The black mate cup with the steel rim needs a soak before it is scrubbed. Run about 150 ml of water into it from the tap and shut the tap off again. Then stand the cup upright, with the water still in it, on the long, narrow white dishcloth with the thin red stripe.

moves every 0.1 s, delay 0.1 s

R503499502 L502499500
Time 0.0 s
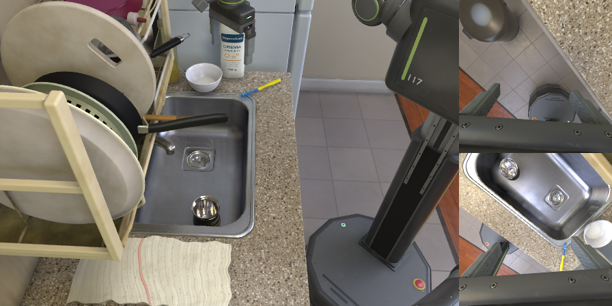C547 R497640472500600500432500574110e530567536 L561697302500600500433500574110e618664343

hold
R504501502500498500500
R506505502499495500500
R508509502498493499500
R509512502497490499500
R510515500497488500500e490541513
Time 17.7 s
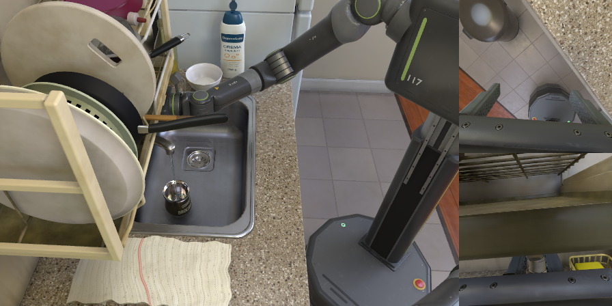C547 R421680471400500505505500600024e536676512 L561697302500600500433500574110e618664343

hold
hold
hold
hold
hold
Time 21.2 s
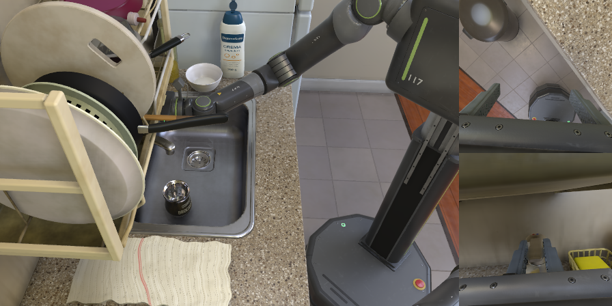C547 R423684471400499505505500600024e538678510 L561697302500600500433500574110e618664343

hold
R501499500500500500500
hold
hold
hold
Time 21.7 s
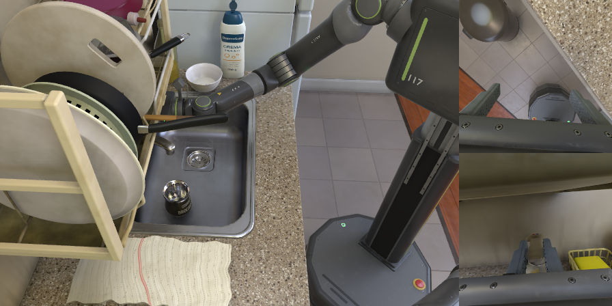C547 R423684471400499505505500600024e538678510 L561697302500600500433500574110e618664343

R502498500
hold
hold
hold
hold
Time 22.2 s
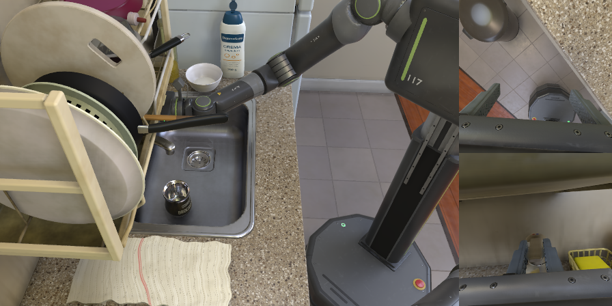C547 R423684471400499505505500600024e538678510 L561697302500600500433500574110e618664343

hold
hold
hold
R502498500500500500520
hold
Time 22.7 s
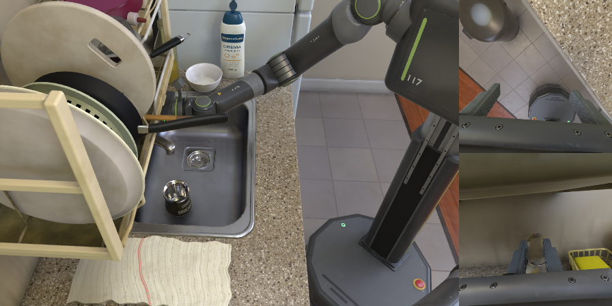C547 R423684471400499505505500600024e538678510 L561697302500600500433500574110e618664343

hold
hold
hold
hold
R503499500
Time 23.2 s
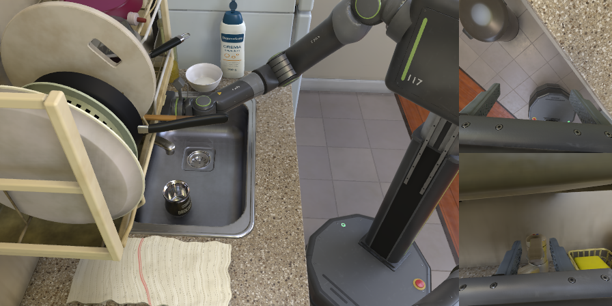C547 R423684471400499505505500600044e538678511 L561697302500600500433500574110e618664343

R514501499500500499500
R527505497500500498500
R537508493500500494500
R540510489500500490503
R535514486500499487500
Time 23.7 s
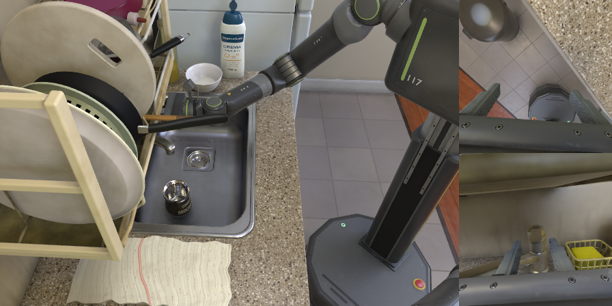C547 R433687469400504505505500600044e544681514 L561697302500600500433500574110e618664343

R528519483499499484514
R522521481499500483500
R519522481499500483525
R518522481499500483500
R518521480499500483513
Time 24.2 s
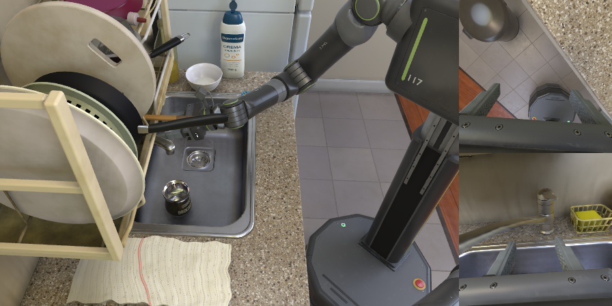C547 R448699459407536504504500600069e551687508 L561697302500600500433500574110e618664343

R518521480499500483500
R518521479499500483511
R518521478499500483500
R517520477499500483511
R517521478500500482500
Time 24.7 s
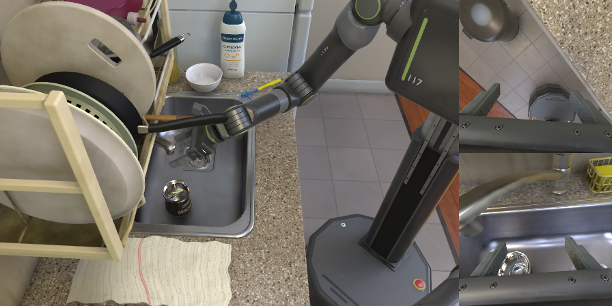C547 R457710449421562503504500600092e551689499 L561697302500600500433500574110e618664343

R517521478499500482500
R514522479499501484500
R510524481499500486500
R503525486499500489500
R497525492499500493500
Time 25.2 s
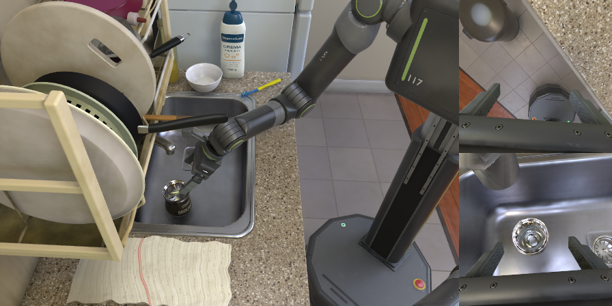C547 R464723437444583503504500600103e547689486 L561697302500600500433500574110e618664343

R496515497500500497500
R499504500
hold
hold
hold
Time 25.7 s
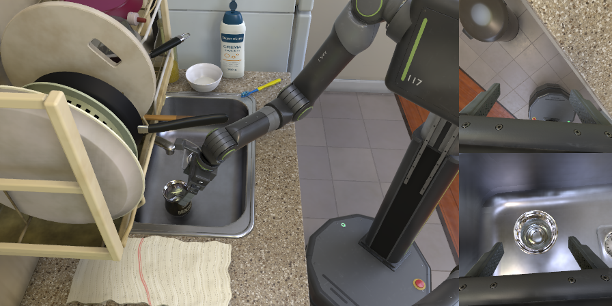C547 R463730435450586503504499600103e545688483 L561697302500600500433500574110e618664343

hold
hold
R500498501
hold
R501499501
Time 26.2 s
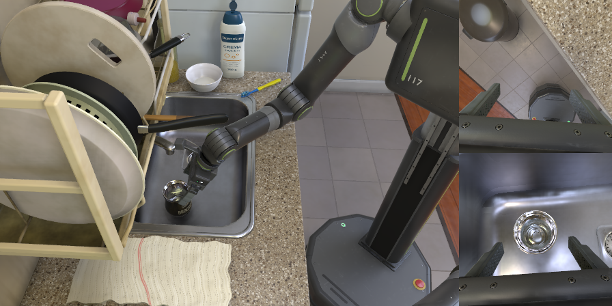C547 R463730435450586503504499600103e545688483 L561697302500600500433500574110e618664343

hold
hold
R495510501
R488521501499500500500
R483528501
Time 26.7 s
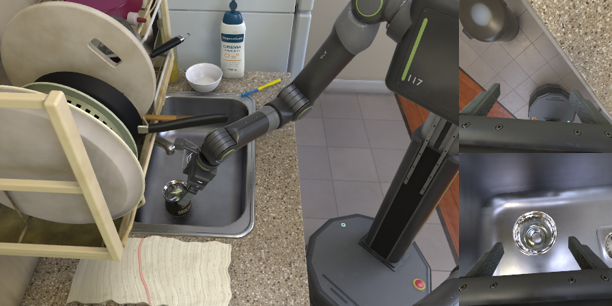C547 R462732435450586503504499600103e544687483 L561697302500600500433500574110e618664343

R482530501
R486526501
R490518501
R496508501
hold
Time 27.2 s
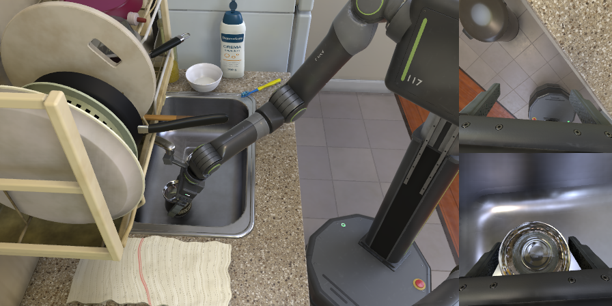C547 R452747435450587502504500600103e538684477 L561697302500600500433500574110e618664343

hold
R501499500500500500460
R501499500500500500460
R501499500500500500460
hold
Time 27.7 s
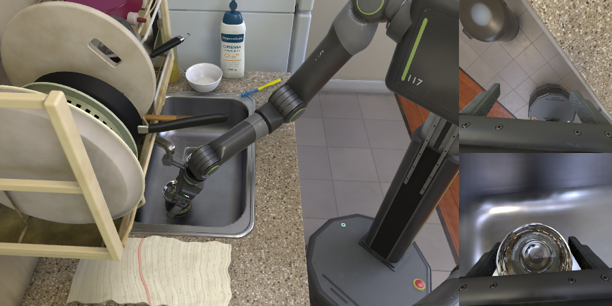C547 R452747435450587502504500600103e538684477 L561697302500600500433500574110e618664343

R502499500500500500460
hold
hold
hold
hold
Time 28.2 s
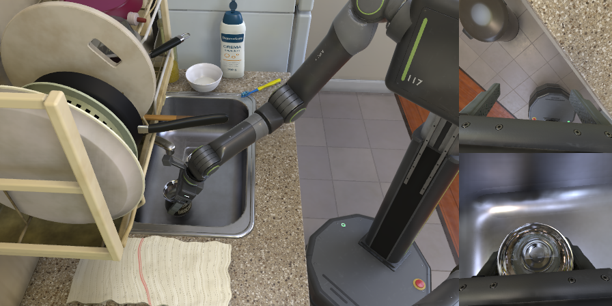C547 R452747436450587502504500600079e538684477 L561697302500600500433500574110e618664343

R501498500
hold
hold
hold
hold
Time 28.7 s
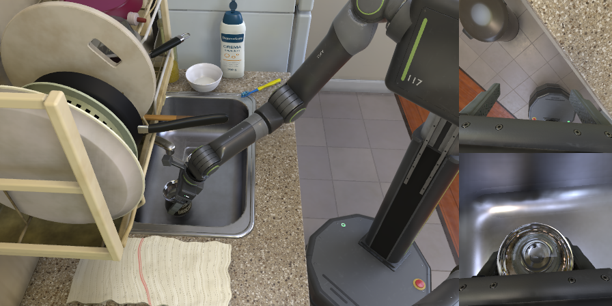C547 R452747436450587502504500600079e538684477 L561697302500600500433500574110e618664343

hold
hold
hold
hold
R503488499
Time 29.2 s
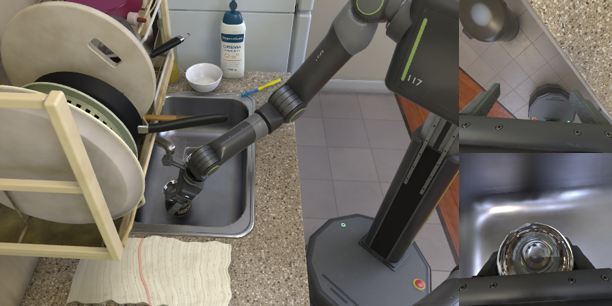C547 R452747435450587502504500600079e538684477 L561697302500600500433500574110e618664343

R505478497
R511469494500499500500
R517463491
R523460485500498500500
R527461481500497500500
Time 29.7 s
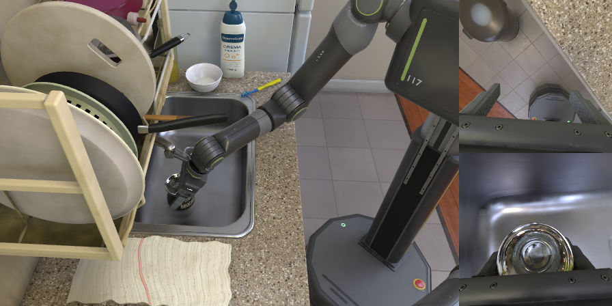C547 R456735433450587502503500600079e541686480 L561697302500600500433500574110e618664343

R529463478500496500500
R529464476500495500500
R529466473500495500500
R528468469500495500500
R527471465500494500500
